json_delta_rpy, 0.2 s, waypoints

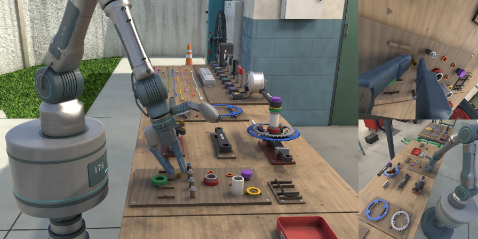R 500 -143 29, 31 10 -95, 90 28 32, 18. Base. Camera 756 -1114 513, -25 92 -32, 97 26 0

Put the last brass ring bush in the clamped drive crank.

{"arm": {"position": {"x": 0.8, "y": 4.5, "z": -11.3}, "rotation": {"roll": -0.1, "pitch": -0.1, "yaw": 0.0}}}
